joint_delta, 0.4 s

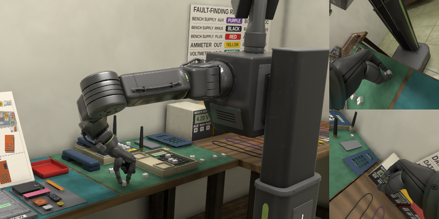R joints 109 85 -113 136 61 -59 49, 428 -280 168, 1 0 -100, 98 18 1, 8, tips 13 25 104, 13 55 105, 5 36 62, -8 34 55, -18 32 50. L joints 84 88 -116 120 115 -62 -99, 278 303 23, 0 0 -100, 42 91 -1, 4, tips 13 -25 105, 13 -47 106, 5 -37 62, -8 -33 55, -18 -33 50. Torso joints 699. Base. Camera -717 1120 526, 70 -68 -21, -69 -72 5

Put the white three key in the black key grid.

R500498500497501501499499t500500500i500500500m500500500r500500500l500500499 L569379522552511443571496t500488498i501508497m501500496r500500497l501500497 B500500500
